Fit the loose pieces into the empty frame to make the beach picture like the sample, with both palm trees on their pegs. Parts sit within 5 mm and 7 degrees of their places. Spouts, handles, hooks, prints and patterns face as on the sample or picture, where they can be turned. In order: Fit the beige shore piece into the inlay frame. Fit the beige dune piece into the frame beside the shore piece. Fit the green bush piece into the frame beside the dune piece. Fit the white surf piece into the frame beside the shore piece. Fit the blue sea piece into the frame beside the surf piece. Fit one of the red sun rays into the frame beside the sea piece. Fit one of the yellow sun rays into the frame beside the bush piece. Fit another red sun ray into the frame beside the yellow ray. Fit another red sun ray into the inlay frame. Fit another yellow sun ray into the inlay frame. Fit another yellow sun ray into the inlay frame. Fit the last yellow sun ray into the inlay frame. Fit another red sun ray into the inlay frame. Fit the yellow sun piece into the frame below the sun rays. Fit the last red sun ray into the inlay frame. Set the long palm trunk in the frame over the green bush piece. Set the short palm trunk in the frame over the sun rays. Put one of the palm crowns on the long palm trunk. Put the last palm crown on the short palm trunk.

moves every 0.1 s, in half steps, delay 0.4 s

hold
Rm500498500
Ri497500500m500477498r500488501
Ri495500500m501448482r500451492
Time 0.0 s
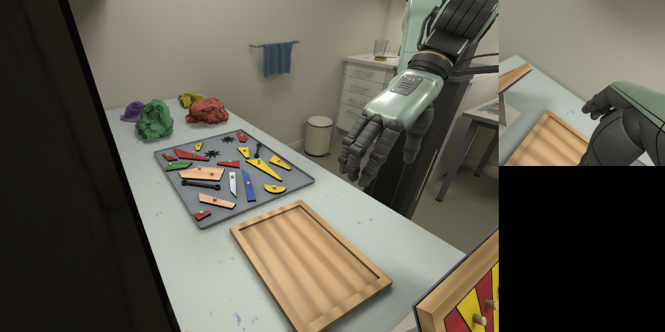C532 R562561352500600500413500451115t519487648i527625649m505626650r484626645e612556434

Ri493500499m502436455r502430465
Rm502453450r503440438
Rm502480464r504472445
hold
Rm500498492r500500491
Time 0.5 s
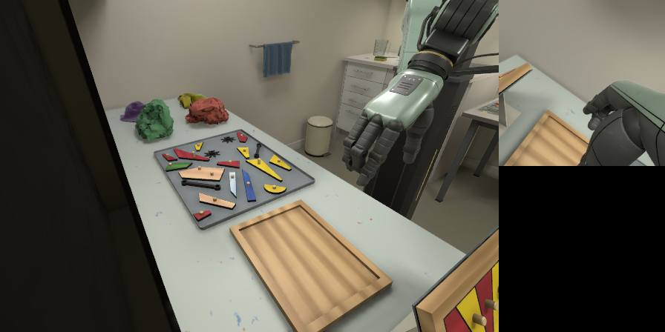C532 R562561352500600500413500451099t519487648i524624649m506586640r483592643e612556434

Rm500500494
Rm500500496 E499489
E497465
E495435
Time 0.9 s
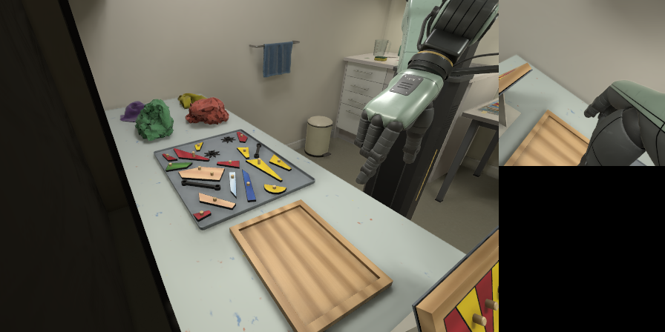C532 R562561352500600500413500451081t520487647i520621650m508553595r487548581e612556434

E494416
E494419
E496443
hold
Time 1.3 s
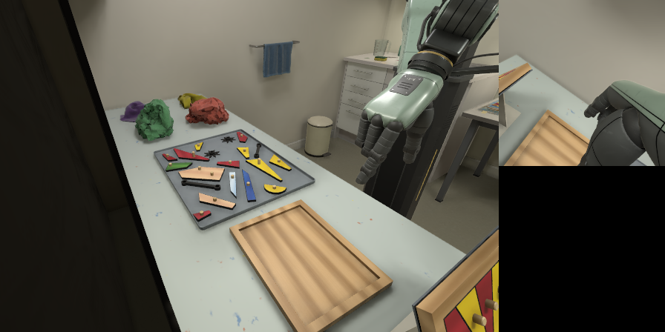C532 R562561352500600500413500451081t520487647i520621650m508553590r487548580e612556434

hold
hold
hold
hold
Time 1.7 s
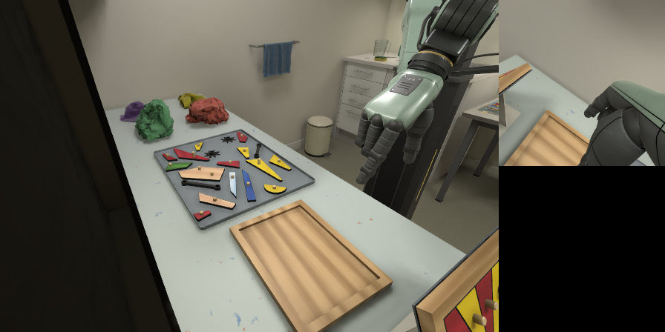C532 R562561352500600500413500451081t520487647i520621650m508553590r487548580e612556434

hold
R515498489503502497500t500501500i499500500
R531496475506504496500t500504501i500496500
R548496458511506494500t500507501i500493500
R561496446514506491500t500510501i500491500
R570498439515508489500t500511501i500491500
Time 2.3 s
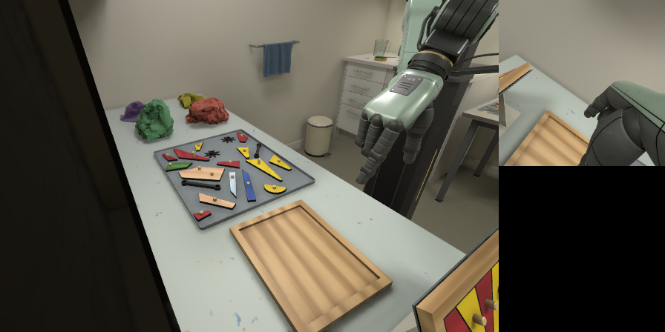C532 R562561352500600500413500451081t520487647i520621650m508553590r487548580e612556434

R576502437514510486500t500511500i500490500
R578506436511508487500t500511500i500489497
R576510437510508491500t500509499i500489490
R571512444504508495500t500508496i501490486
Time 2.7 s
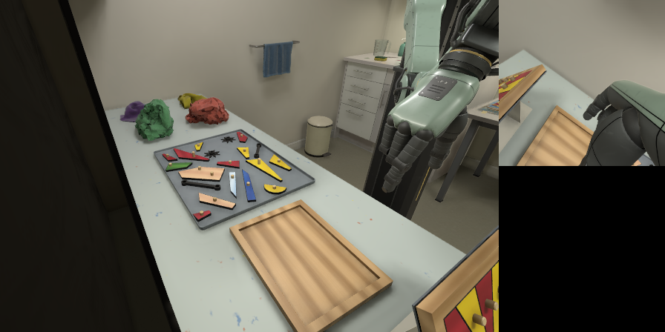C532 R572560343506600508411508455069t520494649i520613650m508553590r487548580e615549424

R564512452499508497500t500510489i502491484
R548512463498506499500t501511483i502492490
R534510472t502509484i502491495
R522508483498502499500t501508490i501490499
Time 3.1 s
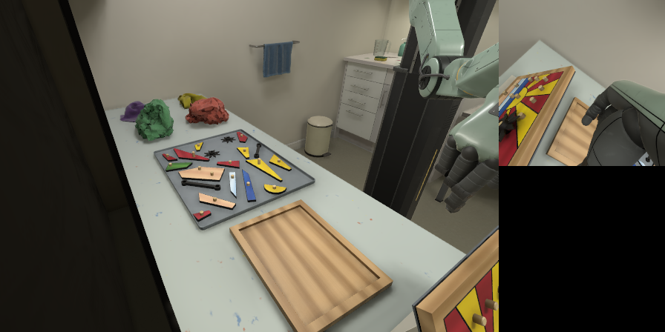C532 R590562329515597517410521463048t520508649i520598646m508553590r487548580e621535412

R512502490t501508496i501494500
Rt501509499i501495500
R500500500t500507500i500496500
Rt500502500i500497500
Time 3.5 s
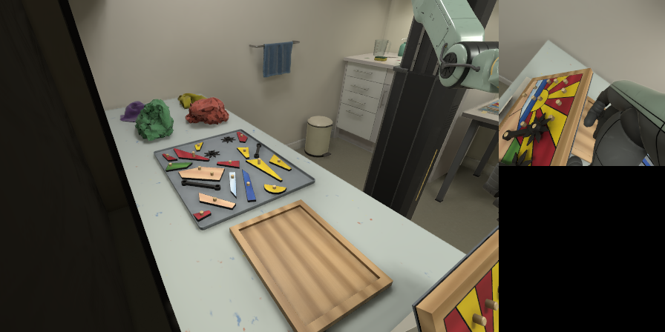C532 R601564321517597517408522467029t521521633i522586631m508553590r487548580e627528406

Rt500501500
Rt500502500
Rt500504500
R491504507499500502500t500501499i500498499r500500499
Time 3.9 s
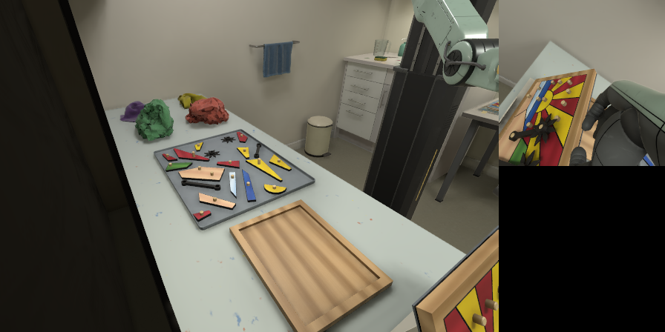C532 R603565319517597516408522467015t522531629i523578631m508553590r487548580e628527406

R476508519t501503498i501495498m500500497r500500497
R460514532499502504500t500500499i500499500m500499500r500500499
R443518542496502505500t500502500i500499500m500500499
R432526553496502505500t500500501i500502501m500500502r500500502
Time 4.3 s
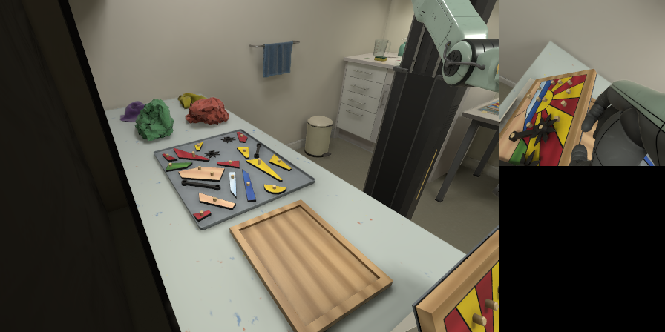C532 R603565319517597516408521467012t522534629i523577631m508552590r487548580e628527406

R425528557496502505500r500500501
R422528558496500505500
R424530559496500505500
R424530559496502505500
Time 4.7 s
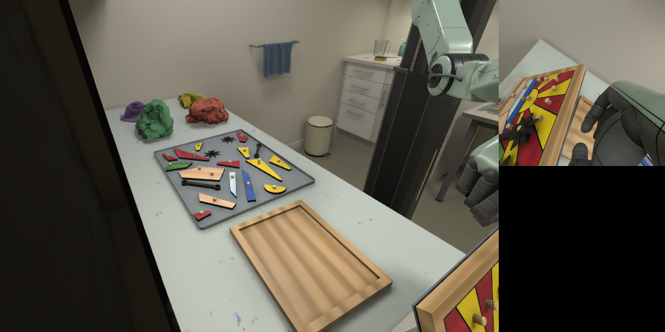C532 R592568327514598514407518468009t523536628i524575630m508552588r487548579e624535411

R424530559496502505500
R424530559497502507500
R422532558497502507500
R422532558495502507500
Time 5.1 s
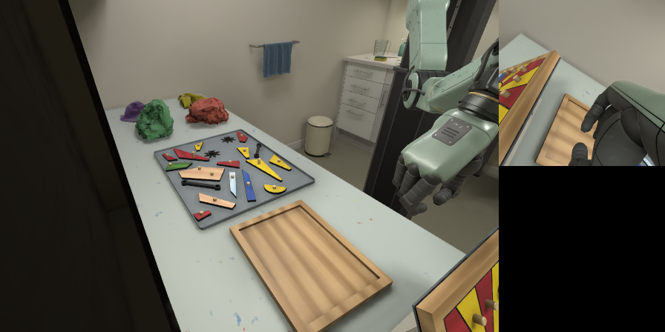C532 R575575340511599510406513468009t523536628i524576631m508552590r487548580e618548423

R424532559496502505500
R426532559496502505500
R424532559495500507500
R424532559495500507500
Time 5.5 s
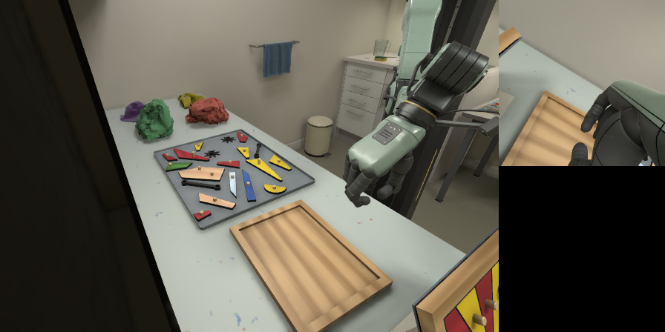C532 R557582353506600507405508469009t523536628i524576631m508552590r487548580e612556434

R424532559495502507500
R424534559495502507500
R425534557495502507500
R425534557496502505500
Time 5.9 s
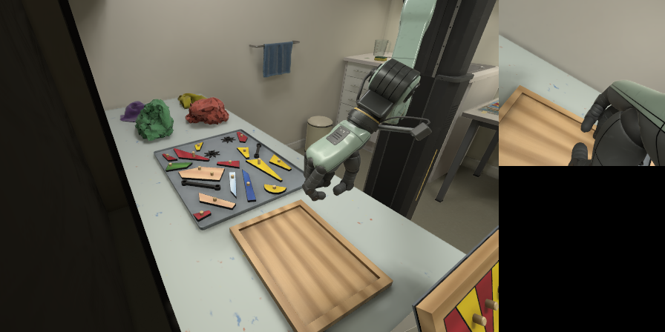C532 R540589366502600503405503469009t523536628i524576631m508552590r487548580e608562445

R425534557499502504500
R425536557499502504500
R425534557
R425534557499502502500
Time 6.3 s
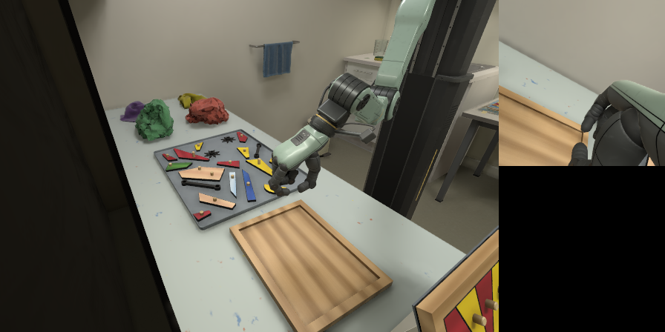C532 R523597379498600500405498470009t523536628i524576631m508552590r487548580e604566454

R425534557
R424536559
R423536556499502502500
R423536556
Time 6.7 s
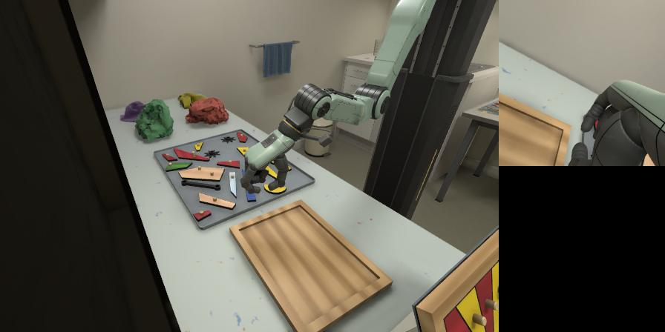C532 R505605391497600499404497471009t523536628i524576631m508552590r487548580e599566460

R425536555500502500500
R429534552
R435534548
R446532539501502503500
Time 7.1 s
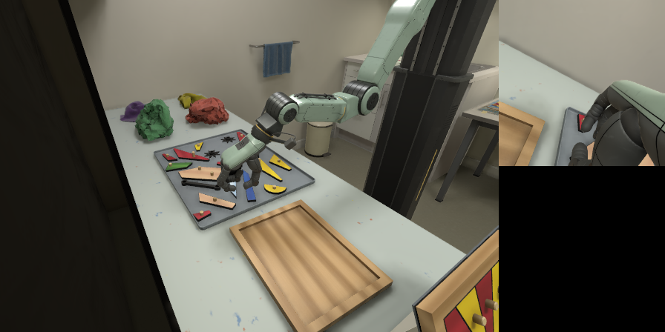C532 R488613404497600499404497472009t523536628i524576631m508552590r487548580e591564464

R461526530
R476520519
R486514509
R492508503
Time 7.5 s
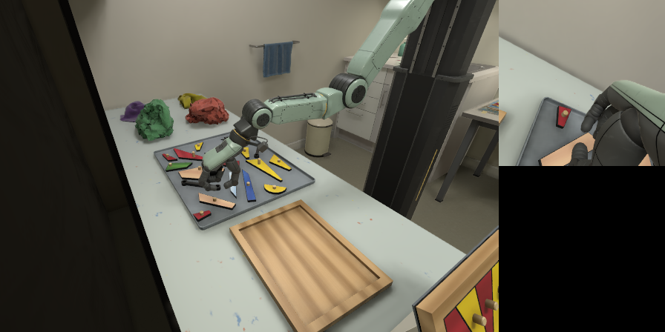C532 R473621416498600499404497473009t523536628i524576631m508552590r487548580e580559467

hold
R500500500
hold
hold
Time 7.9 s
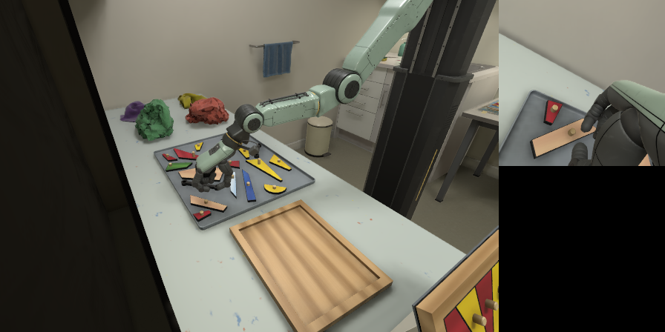C532 R468625420497600499404497474009t523536628i524576631m508552590r487548580e575555467

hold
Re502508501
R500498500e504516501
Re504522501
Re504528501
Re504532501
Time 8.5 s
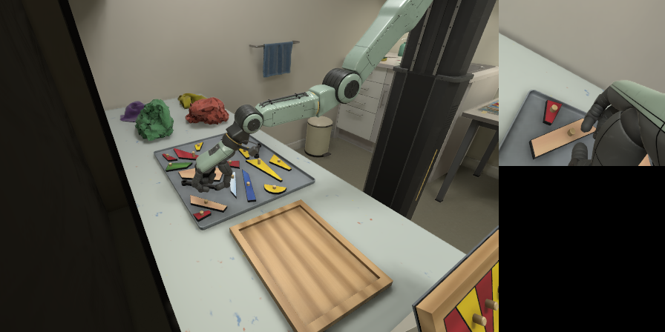C532 R467625420496600499404496474009t523536628i524576631m508552590r487548580e575555467

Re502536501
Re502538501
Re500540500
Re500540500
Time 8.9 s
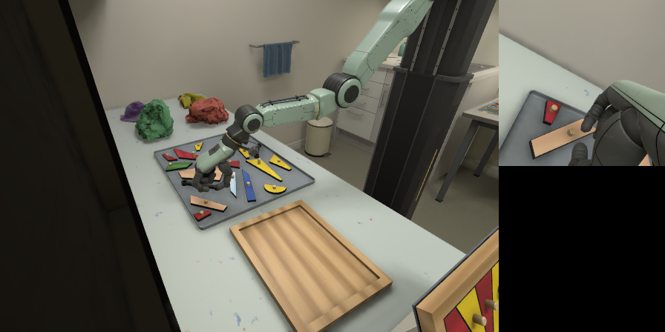C532 R467625420496600499404496474009t523536628i524576631m508552590r487548580e576560468

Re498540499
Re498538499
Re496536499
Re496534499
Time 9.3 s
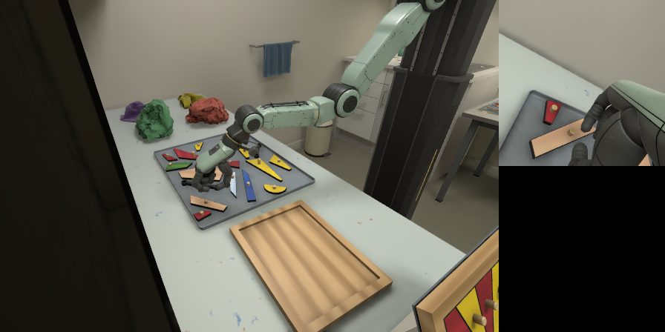C532 R467625420496600499404496474009t523536628i524576631m508552590r487548580e576568468

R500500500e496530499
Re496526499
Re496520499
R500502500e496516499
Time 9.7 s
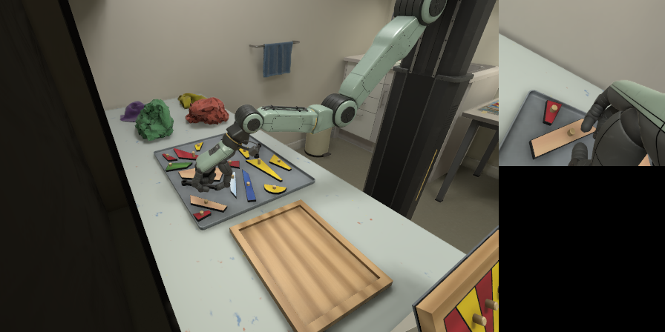C532 R467625420496600499404496474009t523536628i524576631m508552590r487548580e576577468

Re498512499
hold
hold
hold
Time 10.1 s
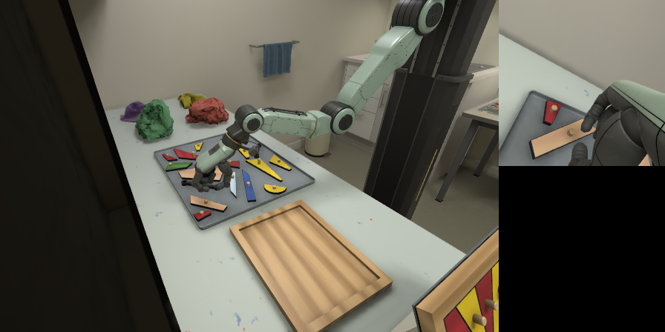C532 R467625420496600499404496474009t523536628i524576631m508552590r487548580e575583467

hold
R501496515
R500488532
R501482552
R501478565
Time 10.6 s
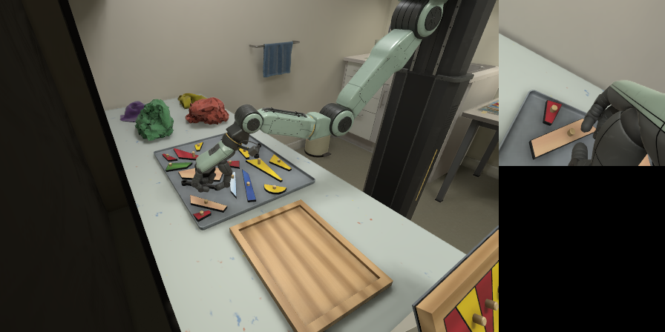C532 R467625420496600499404496474009t523536628i524576631m508552590r487548580e575585467

R501482571
R499488568
R500492556
R499494540
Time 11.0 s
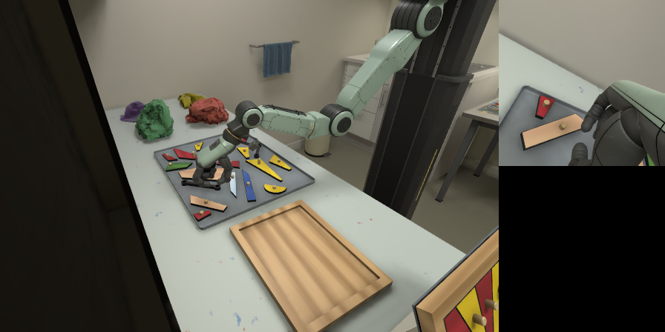C532 R468623426496600500404496474009t523536628i524576631m508552590r487548580e575586470

R501498526
R501500513
R500500504
hold
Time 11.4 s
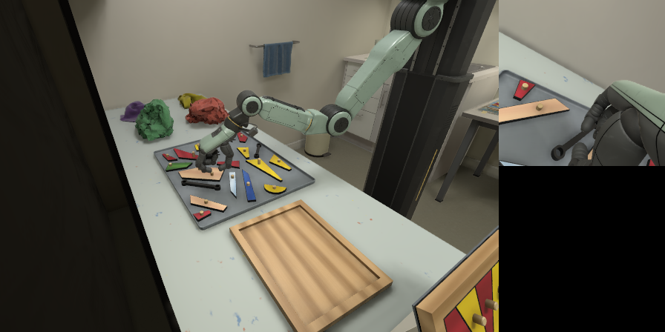C532 R468620441496600499404496474009t523536628i524576631m508552590r487548580e577589477

hold
hold
R496500481
R489500462
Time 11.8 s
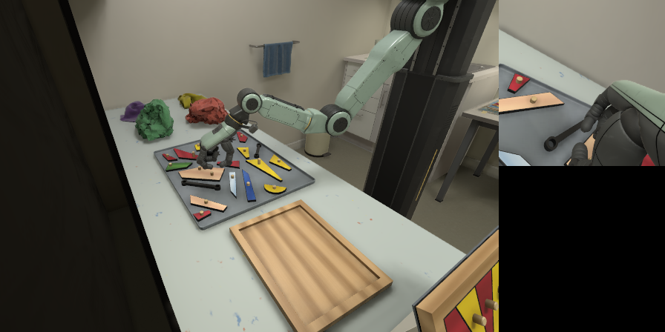C532 R468619445496600499404496474009t523536628i524576631m508552590r487548580e577589479

R484502440
R482506424498500499500
R481512420
R481516426
R486518441
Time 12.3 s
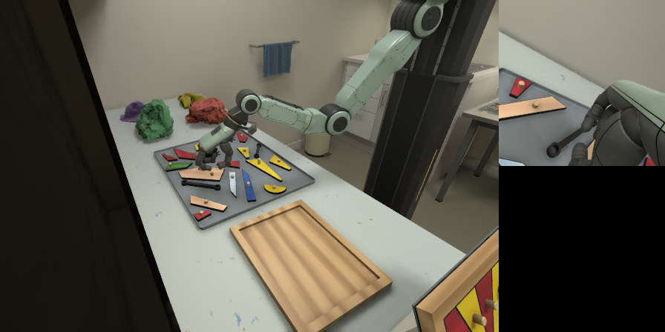C532 R467619441497600499404497474009t523536628i524576631m508552590r487548580e575588477

R490518458
R494516472
R497512486
R500506496
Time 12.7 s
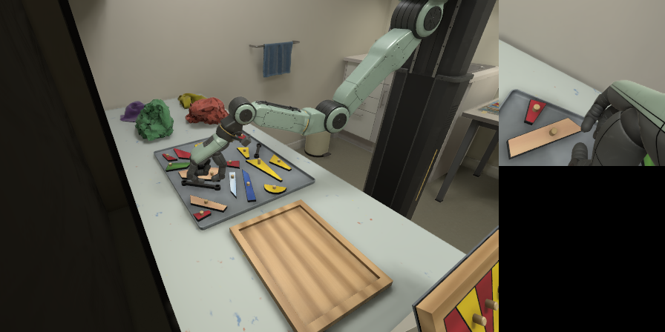C532 R462622424497600499404497474009t523536628i524576631m508552590r487548580e570581468

R501502498
hold
R500500500
R500502500
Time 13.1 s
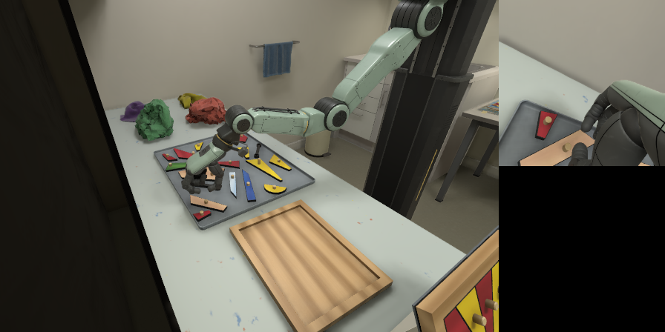C532 R461625417497600499404497474009t523536628i524576631m508552590r487548580e569578465

R500514500
R501526498
R501532498
R501534498
R500530500
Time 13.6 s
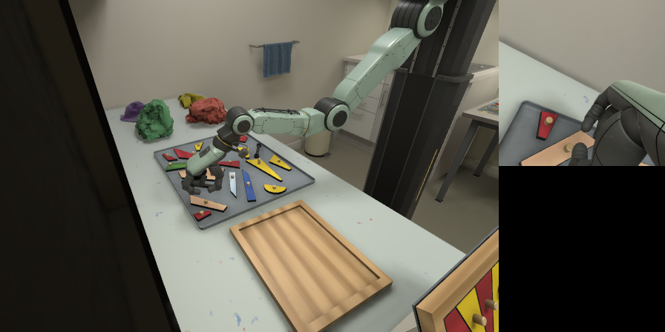C532 R461626417497600499404497474009t523536628i524576631m508552590r487548580e569578465

R500522500
R500512500
R500506500
hold
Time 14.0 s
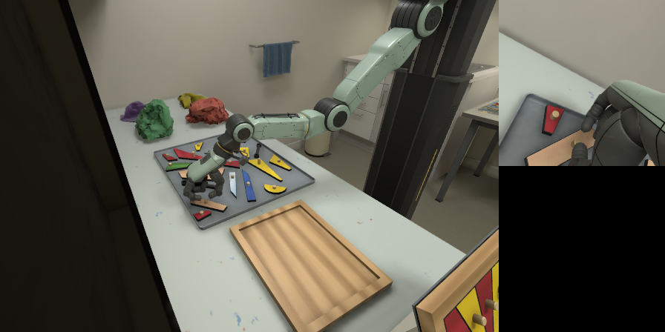C532 R461632416497600499404497474009t523536628i524576631m508552590r487548580e569579465

hold
hold
Rt500503500i500497500
Rt499505500i500495500
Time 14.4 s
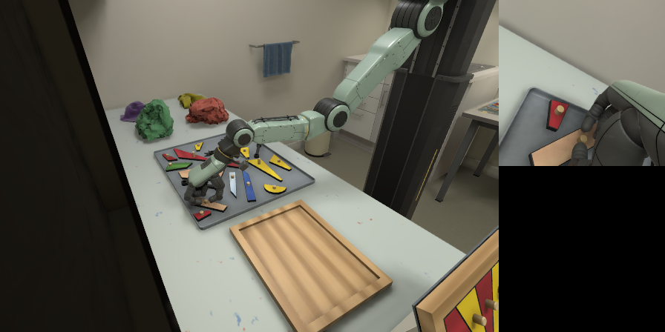C532 R461636416497600499404497474009t523536628i524576631m508552590r487548580e569579465

Ri500495500
Rt500503500i501495500
Ri500495500
Rt500502500i500495500
Rt500499499i500499499
Rt501503498i501497498m500500498r500500498
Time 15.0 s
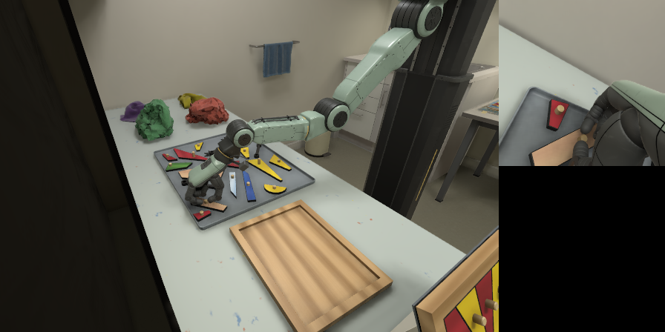C532 R461636416497600499404497474003t522540628i524572631m508552590r487548580e569579465

Rt501506496i501494496m500499496r500500496
Rt501508496i501493496
R500498500t501508497i502492497m500500496r500500496
R500494500m500500496r500500497
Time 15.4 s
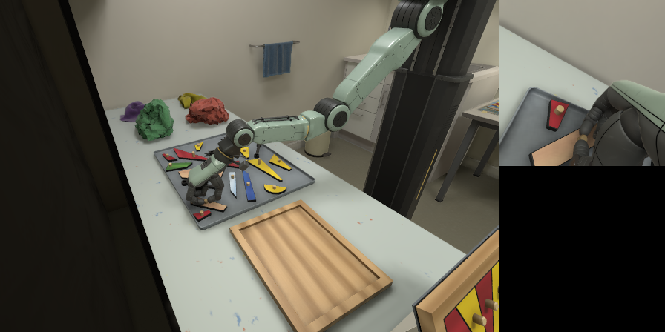C532 R461636416497600498404497474001t522540629i524568631m508552590r487548580e569579465

R500488500i501492497m500500496r500500497
R500480500m500500496r500501497
R500472500t501508497m500500496r500501497
R500468500
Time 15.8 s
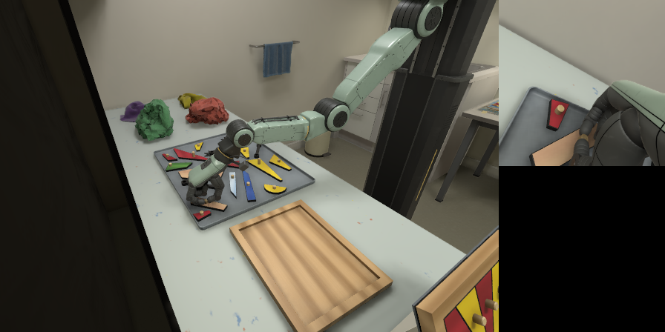C532 R461636416497600499404497474000t523542627i525567630m508552586r487548576e569579465

R500466500m500500497r500501497
R500470500
R500478500m500501498
R500486500m500502498r499502498
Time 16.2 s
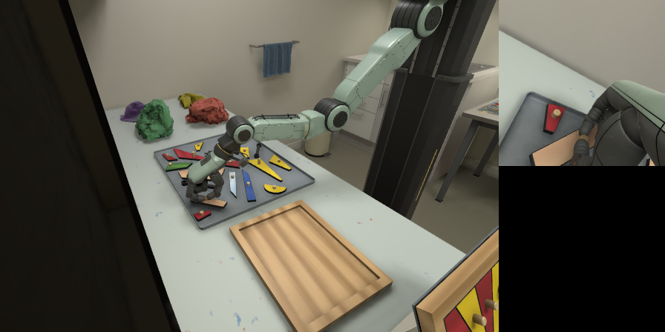C532 R461632416497600499404497474000t522542628i525567631m508552580r487549571e569579465

R500492500
hold
hold
R517498489500502500500
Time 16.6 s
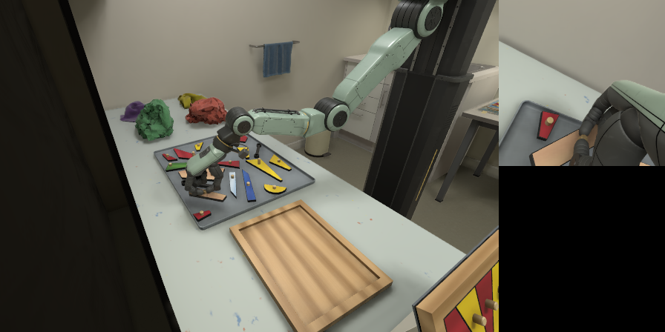C532 R461625416497600498404496474000t522542628i525567631m508552577r487550569e569578465

R536496478500506500500
R558494466502512501500
R574492458500514500500
R585494451499516502500
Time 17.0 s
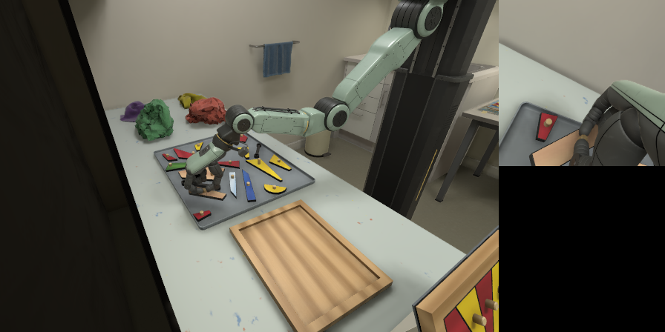C532 R461624416497600499404497474000t522542628i525567631m508554576r486552567e569578465

R590494449499518502500
R592494445500518500500
R592494443500516500500
R594498446502516501500
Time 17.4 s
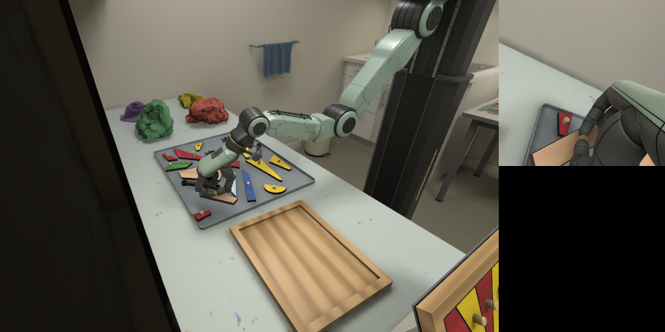C532 R473623409496600499402496481000t522542628i525567631m508554576r486552567e577584462

R594498446501518498500
R594498446501518498500
R594498446500518500500
R594502444500518500500
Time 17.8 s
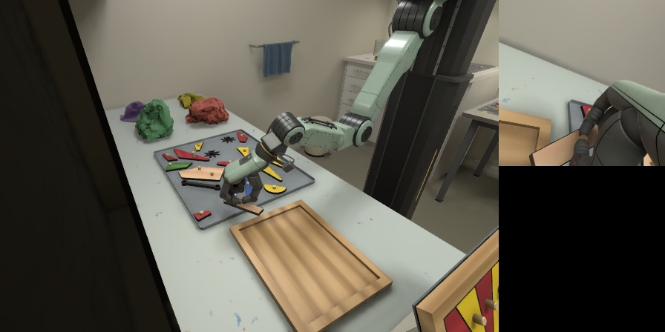C532 R493622398494600498400494494000t522542628i525567631m508554576r486552567e590591457

R594502444500518500500
R594502446503518499500
R592502445501516498500
R592504445501516498500
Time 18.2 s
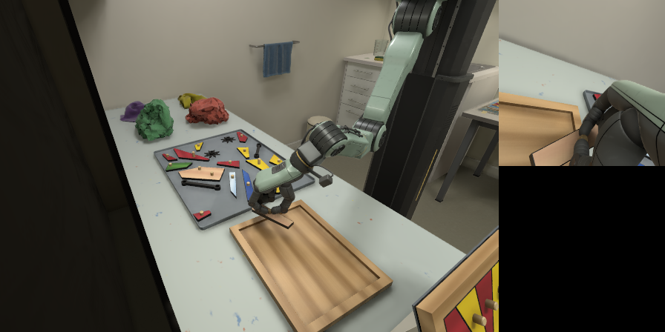C532 R514621386493600499401493508000t522542628i525567631m508554576r486552567e600593451

R591504447501518498500
R584504449501516498500
R575506456501514498500
R558506466500510500500
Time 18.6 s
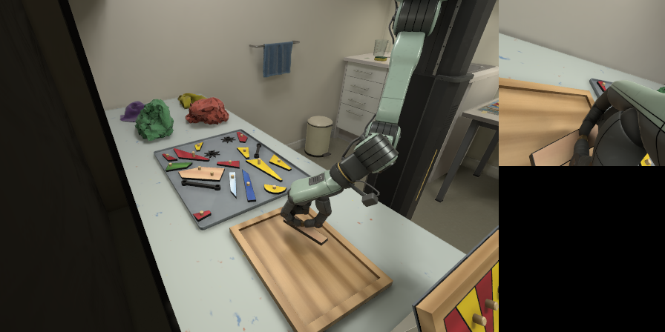C532 R535622374493600500403493522000t522542628i525567631m508554576r486552567e609592444

R542510475500508500500
R527516485
R516520493499502497500i502492495
R505520498
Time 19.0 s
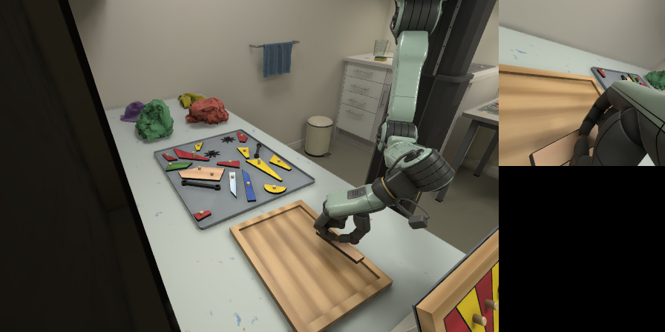C532 R553623363493600501406493534000t522542628i525567631m508554576r486552567e615588435

R500518500
R500512500
R500506500
R500502500
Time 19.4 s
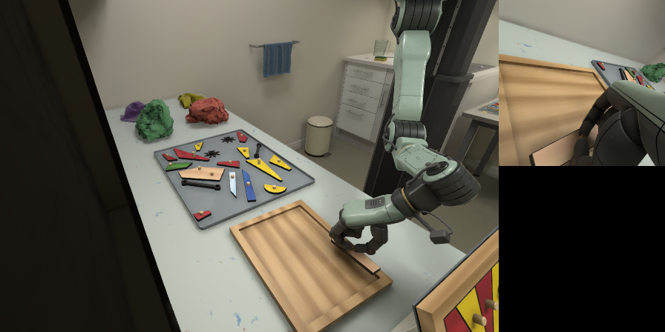C532 R560626359493600501408493538000t522542628i525567631m508554576r486552567e618586432

hold
hold
R500502500501502503500
R499508502504508506500
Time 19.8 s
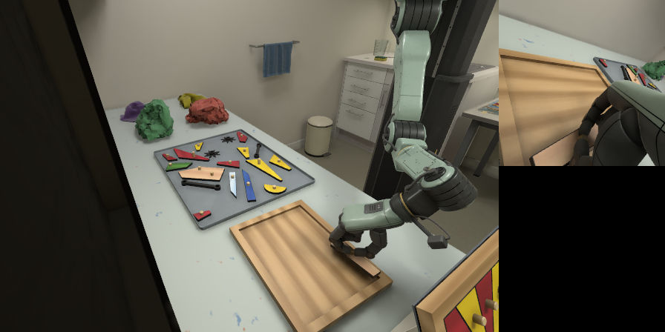C532 R560629359494600501408494538000t522542628i525567631m508554576r486552567e618586432

R499510502
R500508500502504501500
R500506500
R500506500
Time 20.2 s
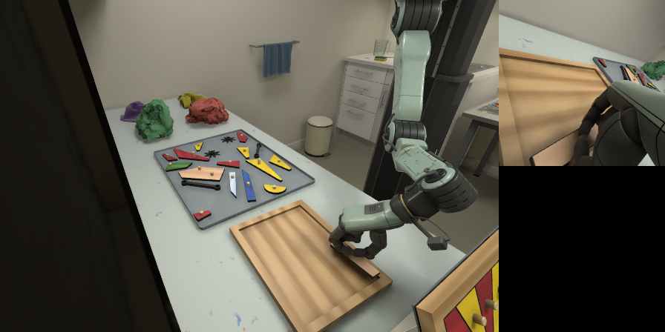C532 R560630359492600502408492539000t522542628i525567631m508554576r486552567e618586432

R500508500
R500508500
R503506499
R507504498
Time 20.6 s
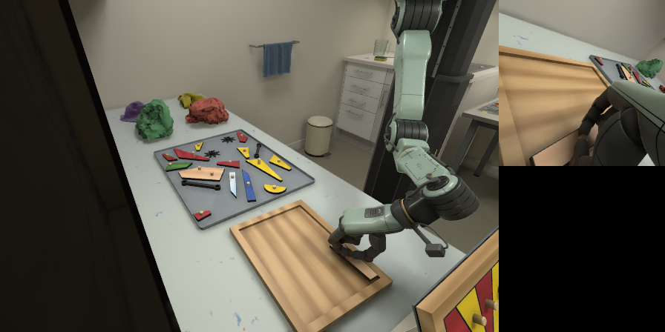C532 R560632359491600504410490542000t522542628i525567631m508554576r486552567e618585430

R507504498
R504504500
hold
hold
